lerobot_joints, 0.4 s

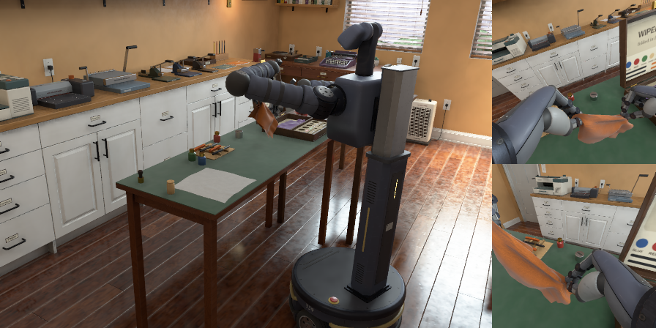R joints 74 34 -77 102 68 -47 60, 549 34 919, -18 54 -82, 93 35 3, 0, tips 15 37 124, 24 47 125, 7 49 124, -10 43 56, -22 42 51. L joints 117 61 -102 130 67 -70 102, 498 176 1031, 16 -36 -92, -94 -33 -3, 0, tips 16 -37 125, 24 -48 125, 6 -47 126, -10 -43 56, -22 -42 51. Torso joints 614. Base. Camera -1050 1497 1510, 72 -59 -37, -62 -78 3
{"right_j1.pos": 74.0, "right_j2.pos": 33.8, "right_j3.pos": -77.3, "right_j4.pos": 101.5, "right_j5.pos": 68.4, "right_j6.pos": -46.7, "right_j7.pos": 59.5, "right_grip.pos": 0, "right_thumb_x.pos": 14.5, "right_thumb_y.pos": 36.9, "right_thumb_z.pos": 123.6, "right_index_x.pos": 24.1, "right_index_y.pos": 47.0, "right_index_z.pos": 124.7, "right_middle_x.pos": 7.0, "right_middle_y.pos": 48.6, "right_middle_z.pos": 123.8, "right_ring_x.pos": -10.1, "right_ring_y.pos": 43.1, "right_ring_z.pos": 55.9, "right_little_x.pos": -21.8, "right_little_y.pos": 41.9, "right_little_z.pos": 51.1, "left_j1.pos": 117.1, "left_j2.pos": 61.2, "left_j3.pos": -102.2, "left_j4.pos": 130.2, "left_j5.pos": 67.0, "left_j6.pos": -70.1, "left_j7.pos": 101.5, "left_grip.pos": 0, "left_thumb_x.pos": 16.0, "left_thumb_y.pos": -37.3, "left_thumb_z.pos": 124.8, "left_index_x.pos": 24.0, "left_index_y.pos": -47.9, "left_index_z.pos": 125.0, "left_middle_x.pos": 6.0, "left_middle_y.pos": -47.0, "left_middle_z.pos": 125.5, "left_ring_x.pos": -9.9, "left_ring_y.pos": -43.2, "left_ring_z.pos": 55.7, "left_little_x.pos": -21.8, "left_little_y.pos": -42.0, "left_little_z.pos": 51.1, "t1.pos": 614.2, "forward.pos": 0.0, "left.pos": 0.0, "turn_left.pos": 0.0}

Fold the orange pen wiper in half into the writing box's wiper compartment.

{"right_j1.pos": 69.5, "right_j2.pos": 32.2, "right_j3.pos": -75.5, "right_j4.pos": 100.5, "right_j5.pos": 70.2, "right_j6.pos": -41.1, "right_j7.pos": 61.9, "right_grip.pos": 0, "right_thumb_x.pos": 18.8, "right_thumb_y.pos": 64.6, "right_thumb_z.pos": 111.3, "right_index_x.pos": 18.3, "right_index_y.pos": 32.8, "right_index_z.pos": 117.6, "right_middle_x.pos": 4.7, "right_middle_y.pos": 37.1, "right_middle_z.pos": 117.1, "right_ring_x.pos": -10.2, "right_ring_y.pos": 43.4, "right_ring_z.pos": 55.7, "right_little_x.pos": -21.4, "right_little_y.pos": 41.9, "right_little_z.pos": 51.1, "left_j1.pos": 119.4, "left_j2.pos": 66.0, "left_j3.pos": -101.8, "left_j4.pos": 130.1, "left_j5.pos": 70.9, "left_j6.pos": -65.5, "left_j7.pos": 100.6, "left_grip.pos": 0, "left_thumb_x.pos": 19.0, "left_thumb_y.pos": -68.6, "left_thumb_z.pos": 110.4, "left_index_x.pos": 19.1, "left_index_y.pos": -33.7, "left_index_z.pos": 118.2, "left_middle_x.pos": 4.3, "left_middle_y.pos": -32.4, "left_middle_z.pos": 116.5, "left_ring_x.pos": -10.1, "left_ring_y.pos": -43.5, "left_ring_z.pos": 55.5, "left_little_x.pos": -21.3, "left_little_y.pos": -41.4, "left_little_z.pos": 51.4, "t1.pos": 612.9, "forward.pos": 0.0, "left.pos": 0.0, "turn_left.pos": 0.0}
